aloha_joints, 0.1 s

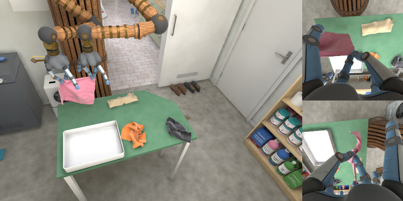R joints -91 51 106 133 -50 -106 -172, 440 -150 1163, 0 0 -100, -64 77 0, 0, tips 0 -8 180, 127 0 172, 0 12 181, -119 0 175. L joints 34 69 -109 126 62 -88 48, 442 26 1163, 0 0 -100, -67 74 -1, 0, tips 0 8 181, 115 0 177, 1 -6 182, -115 0 177. Torso joints 675. Base. Camera 1378 15 1860, -64 30 -70, 34 94 9
[0.596, 1.197, -1.896, 2.203, 1.074, -1.543, 0.839, 0.00, 0.000, 0.008, 0.181, 0.115, 0.000, 0.177, 0.001, -0.006, 0.182, -0.115, 0.000, 0.177, -1.584, 0.885, 1.856, 2.320, -0.880, -1.843, -3.007, 0.00, 0.000, -0.008, 0.180, 0.127, 0.000, 0.172, 0.000, 0.012, 0.181, -0.119, 0.000, 0.175, 0.675, 0.000, 0.000, 0.000]

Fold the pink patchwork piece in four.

[0.600, 1.207, -1.882, 2.211, 1.091, -1.552, 0.836, 0.00, 0.000, -0.013, 0.168, 0.115, 0.000, 0.177, 0.000, 0.023, 0.165, -0.116, 0.000, 0.177, -1.568, 0.898, 1.831, 2.324, -0.906, -1.850, -3.009, 0.14, 0.000, -0.027, 0.179, 0.141, 0.000, 0.162, 0.000, 0.027, 0.178, -0.144, 0.000, 0.160, 0.675, 0.000, 0.000, 0.000]
